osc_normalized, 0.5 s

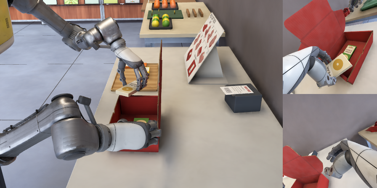R 607 -266 181, 19 91 -38, 98 -21 -1, 26, tips 15 30 134, 25 71 135, 6 72 135, -11 73 131. L 544 124 130, 0 -1 -100, -88 48 0, 54, tips 13 -19 134, 25 -89 135, 6 -89 135, -11 -85 131. Base. Camera 653 -1010 627, -6 90 -43, 100 5 -3

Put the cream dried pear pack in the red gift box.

[0.000, -0.002, -0.001, 0.000, 0.000, 0.000, 0.50, 0.000, 0.000, 0.000, 0.000, 0.000, 0.000, 0.000, 0.000, 0.000, 0.000, 0.000, 0.000, 0.163, -0.598, -0.010, 0.010, -0.011, 0.536, 0.25, 0.000, 0.000, 0.000, 0.000, 0.000, 0.000, 0.000, 0.000, 0.000, 0.000, 0.000, 0.000, 0.000, 0.000, 0.000]
